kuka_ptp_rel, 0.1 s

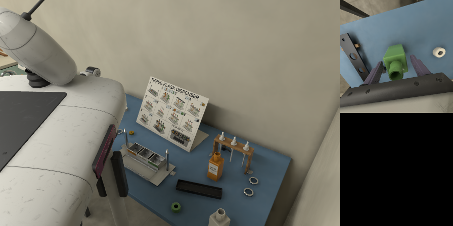R joints -52 93 88 77 88 93 98, 831 141 100, 0 1 -100, 84 -54 -1, 74. Torso joints 628. Base. Camera -348 -366 852, 83 5 -56, 5 -100 -1

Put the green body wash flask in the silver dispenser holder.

PTP_REL {A1 0.06, A2 0.00, A3 0.00, A4 -0.06, A5 0.00, A6 0.00, A7 0.01}
GRIP(34.0)
